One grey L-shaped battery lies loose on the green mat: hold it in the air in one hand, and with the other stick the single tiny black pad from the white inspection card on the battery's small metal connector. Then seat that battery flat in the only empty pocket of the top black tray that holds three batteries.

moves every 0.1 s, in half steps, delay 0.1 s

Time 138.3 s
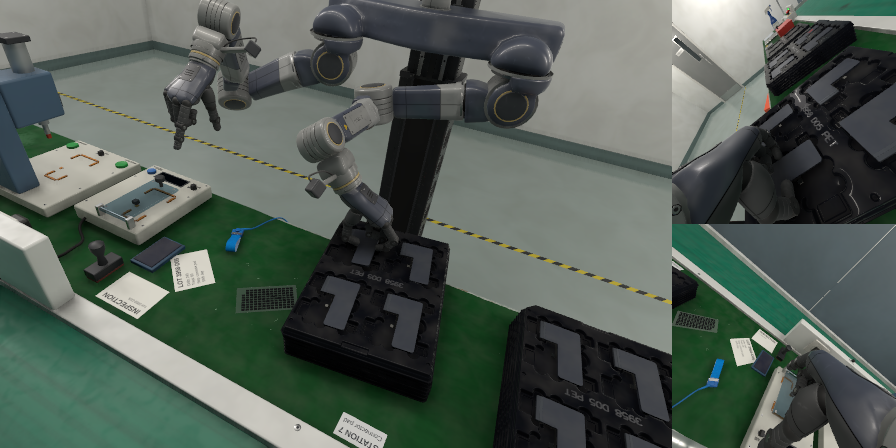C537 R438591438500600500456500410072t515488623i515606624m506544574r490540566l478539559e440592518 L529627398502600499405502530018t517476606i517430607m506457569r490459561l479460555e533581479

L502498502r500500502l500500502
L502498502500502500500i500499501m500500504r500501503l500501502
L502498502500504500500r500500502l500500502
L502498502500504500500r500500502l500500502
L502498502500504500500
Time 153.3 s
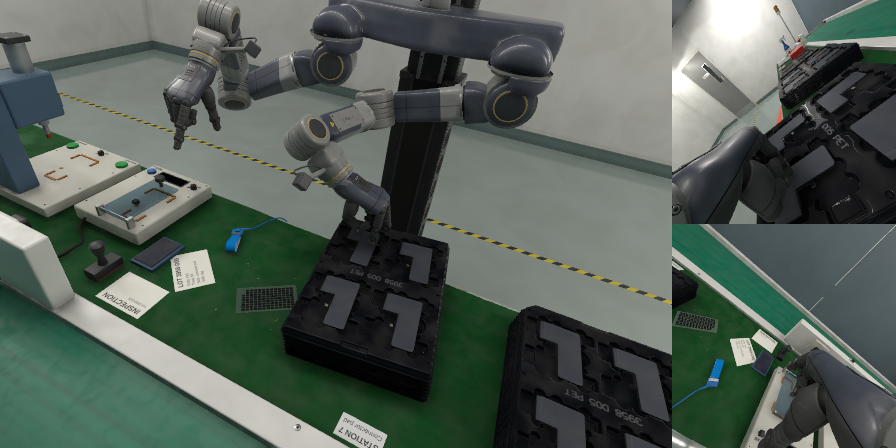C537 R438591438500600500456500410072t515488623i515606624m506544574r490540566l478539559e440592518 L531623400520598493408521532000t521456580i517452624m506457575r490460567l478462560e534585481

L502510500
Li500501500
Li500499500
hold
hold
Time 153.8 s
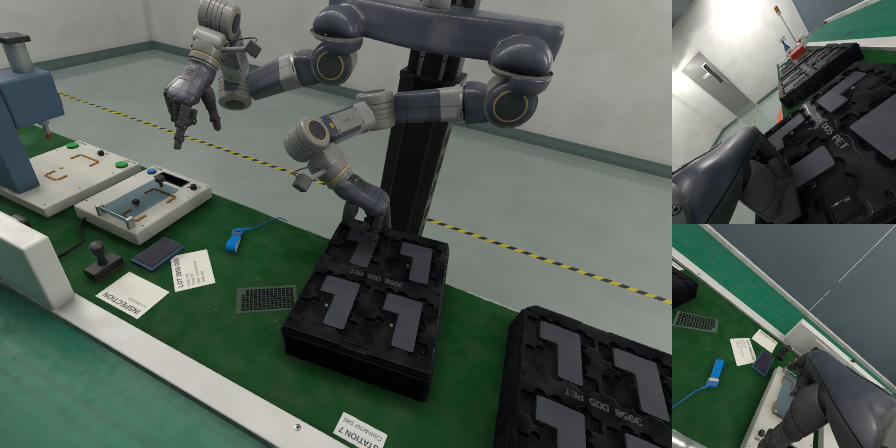C537 R438591438500600500456500410072t515488623i515606624m506544574r490540566l478539559e440592518 L531623400520598492408521531000t521456580i517452624m506457575r490460567l478462560e534585481

hold
L502496500i500501500
L502484500
L510464497500502502500e494480501
L518448494500504504500e495472507
L537442486503512508500e497472510
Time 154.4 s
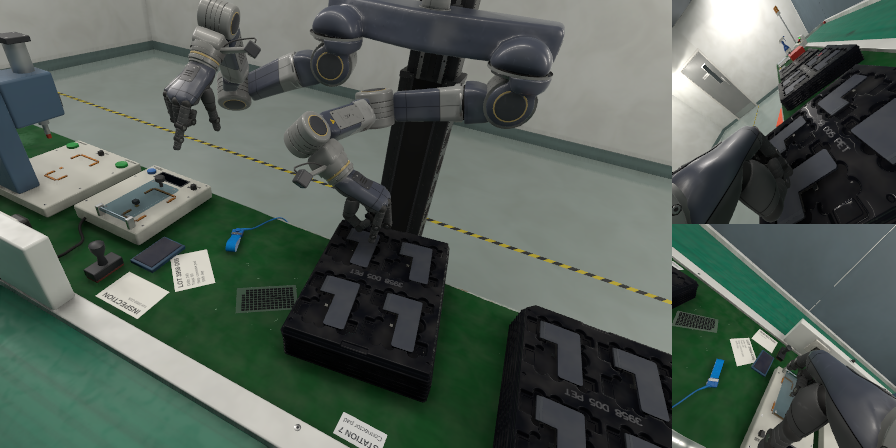C537 R438591437500600500456500410072t515488623i515606624m506544574r490540566l478539559e440592517 L532618400519598493408520533000t521456580i517453624m506457575r490460567l478462560e534581482

L558444474505518510500i500499500e499474514
L569442467505522512500e497470506
L573440467505522512500i500499500e494464503
L571442467505522512500i500501500e491458495
L567448469507520511500i500502500e486454485
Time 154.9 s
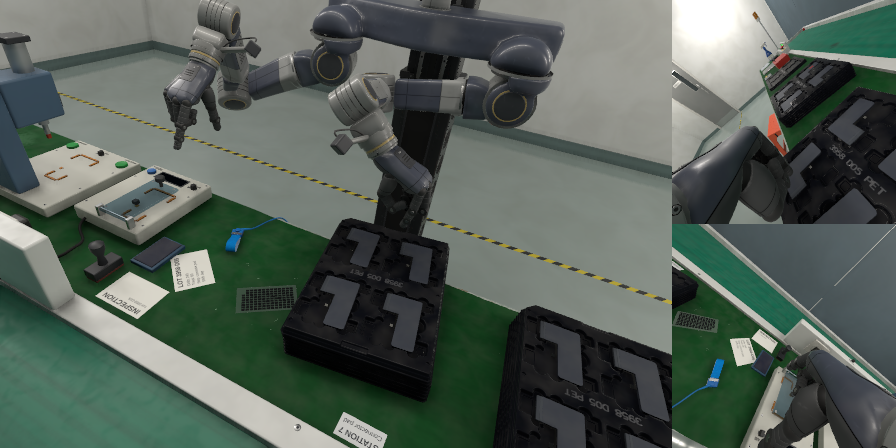C537 R438591438500600500456500410072t515488623i515606624m506544574r490540566l478539559e440592518 L547602392508600496413509549000t521456580i517452624m506457575r490460567l478462560e532572483

L556456474505518508500i500501500e490452481
L546464479505514506500i500499500
L533474485502510504500
L523486492500508502500
L512490497500504502500i500498501
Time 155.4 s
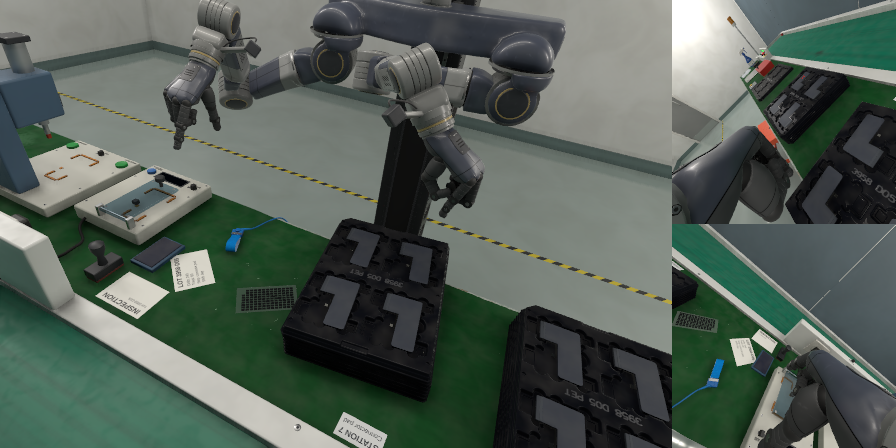C537 R438591438500600500456500410072t515488623i515606624m506544574r490540566l478539559e440592518 L559592386501600500421501561000t521456580i518454624m506457575r490460567l478462560e530562479

Li500498501
L502500500
hold
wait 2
Lt500500502i499497501
Lt499502518i498483504m500499511r500501504l500500501
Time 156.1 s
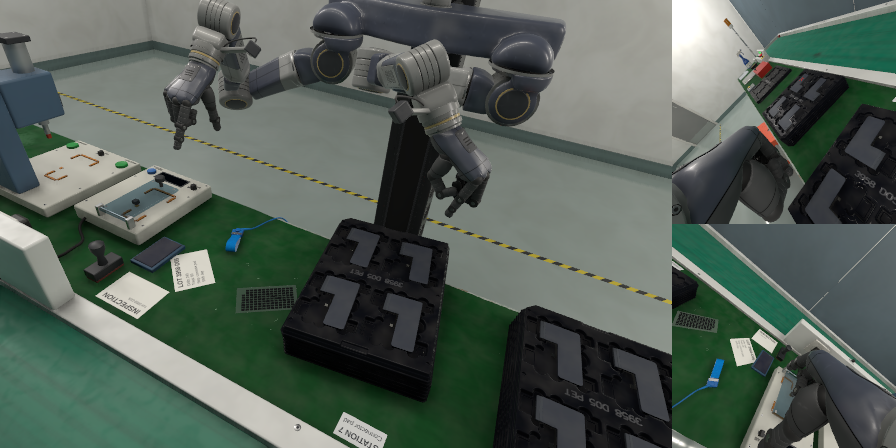C537 R438591438500600500456500410072t515488623i515606624m506544574r490540566l478539559e440592518 L560592386500600500421500562000t521456580i518452625m506457575r490460567l478462560e530561478

Lt496519538i500462504m499490531r500499524l501503514
Lt495542540i502453500m498462546r498473550l499490539
Lt495551523i504467498m498441536r497445549l495456546
Lt498536505i504478495m499450516r497437526l494434525
Lt499518497m500476501r500460504l496451503
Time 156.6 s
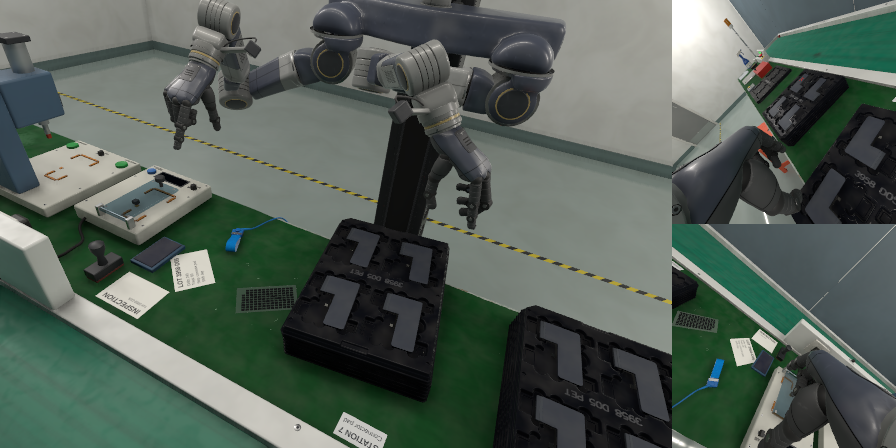C537 R438591438500600500456500410072t515488623i515606624m506544574r490540566l478539559e440592518 L560592386500600500421500562081t515502626i519403627m504410626r487421623l475435608e530561478

Lm500491499r501483497l499476493
Ll500492496
hold
Lr500499500
hold
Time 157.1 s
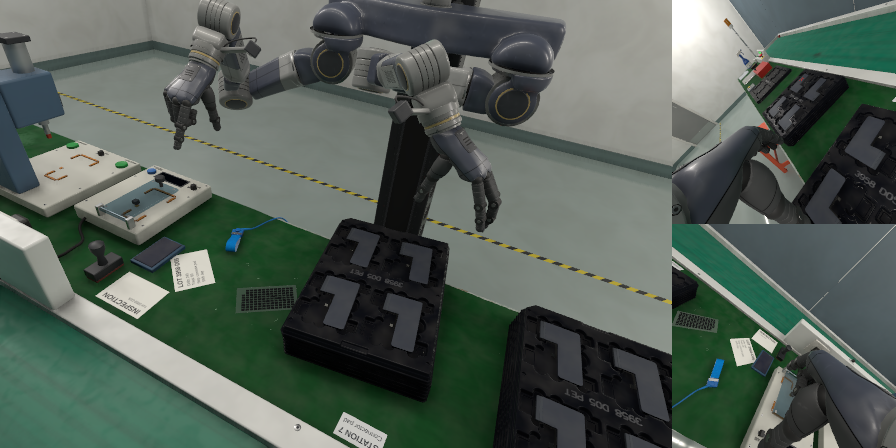C537 R438591438500600500456500410072t515488623i515606624m506544574r490540566l478539559e440592518 L560592386500600500421500562096t515512623i521394624m504394625r488394621l472396603e530561478

hold
hold
hold
hold
hold
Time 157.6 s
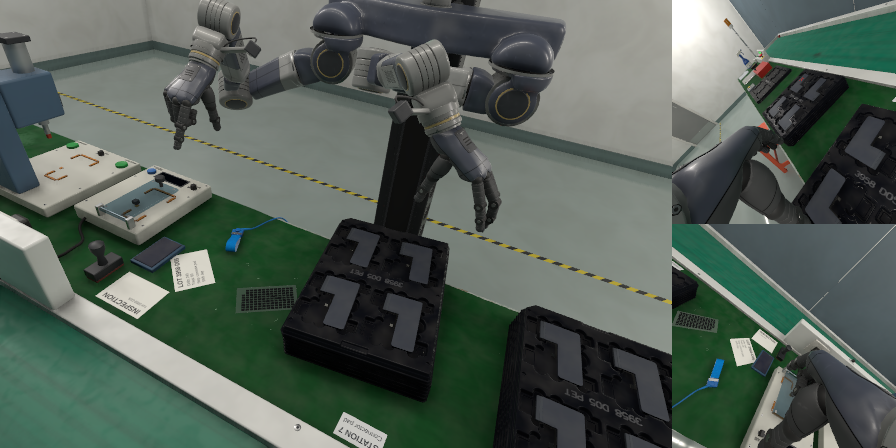C537 R438591438500600500456500410072t515488623i515606624m506544574r490540566l478539559e440592518 L560592386500600500421500562096t515512623i521394624m504394625r488393622l472396603e530561478

hold
hold
hold
hold
hold
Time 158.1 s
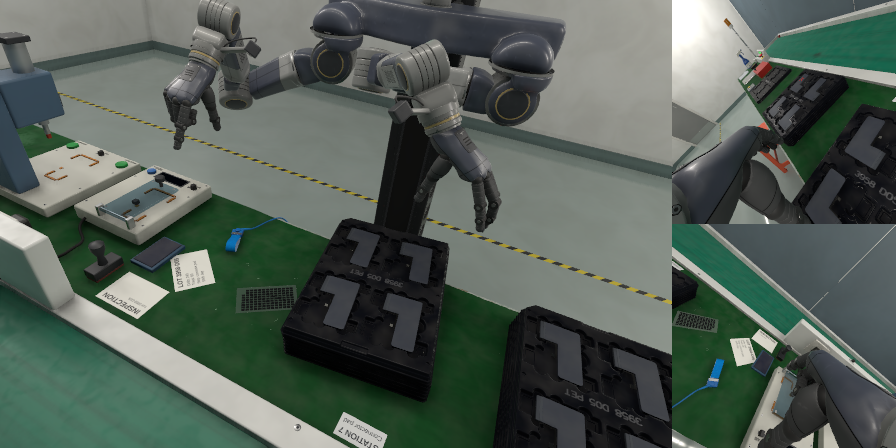C537 R438591438500600500456500410072t515488623i515606624m506544574r490540566l478539559e440592518 L560592386500600500421500562096t515512623i521394624m504394625r488393622l472396603e530561478

done
